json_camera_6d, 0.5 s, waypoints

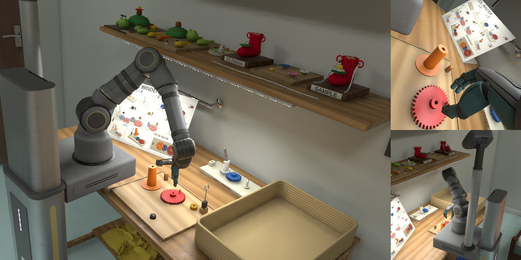R -74 184 1343, -10 90 42, -6 -42 90, 35, tips 12 16 105, 20 63 106, 5 63 105. Base. Camera 811, 10 -91 -41
{"arm": {"position": [-0.074, 0.184, 1.343], "rotation": [-0.993, -0.064, -0.098, -0.062, -0.422, 0.904], "gripper": 0.035, "thumb": [0.012, 0.016, 0.105], "index": [0.020, 0.063, 0.106], "middle": [0.005, 0.063, 0.105]}, "base": [0.000, 0.000, 0.000]}

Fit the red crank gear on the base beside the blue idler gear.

{"arm": {"position": [-0.082, 0.234, 1.367], "rotation": [-0.992, -0.061, -0.114, -0.080, -0.413, 0.907], "gripper": 0.035, "thumb": [0.012, 0.015, 0.105], "index": [0.020, 0.063, 0.106], "middle": [0.005, 0.063, 0.105]}, "base": [0.000, 0.000, 0.000]}
